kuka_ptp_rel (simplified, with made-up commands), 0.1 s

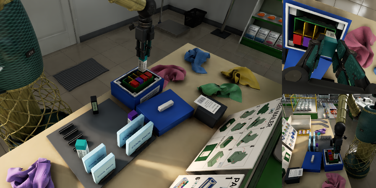R joints 135 -4 40 81 -28 -63 74, 774 149 232, 1 0 -100, 46 89 0, 27. Torso joints 598. Base. Camera 968 -676 756, -16 70 -69, 96 28 6

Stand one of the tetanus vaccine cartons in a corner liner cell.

PTP_REL {A1 -0.30, A2 -0.17, A3 -0.21, A4 0.11, A5 -0.05, A6 0.48, A7 0.05}
GRIP(21.2)
